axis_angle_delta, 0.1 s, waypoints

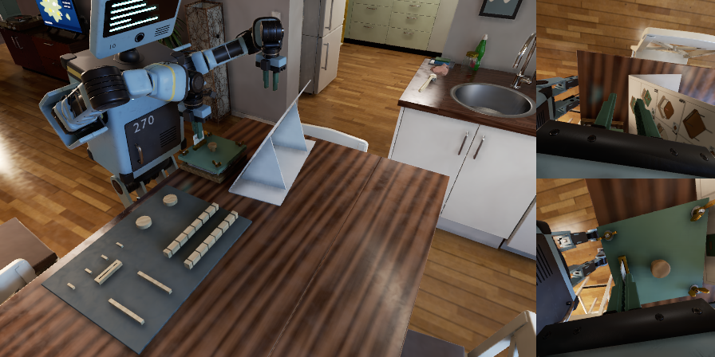R 289 32 110, 0 0 -100, 100 9 0, 2. L 395 347 212, 0 0 -100, 100 -2 0, 31. Base. Camera 1129 -713 780, -45 64 -63, 82 57 0

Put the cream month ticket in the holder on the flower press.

right position: 0.1 0.0 0.0; rotation: 0.36 0.73 -0.58 0.7; gripper: 0.5
left position: -0.1 0.0 -0.1; rotation: 0.36 -0.48 -0.80 0.5
base: 0.0 0.0 0.0
